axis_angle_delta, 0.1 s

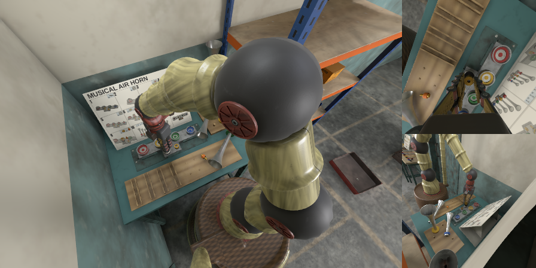R 419 186 91, 0 0 -100, 83 56 0, 23. Camera 37 167 774, 47 -20 -86, -39 -92 0

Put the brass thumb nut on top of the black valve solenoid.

position: 0.0 0.0 -0.2; gripper: 1.7
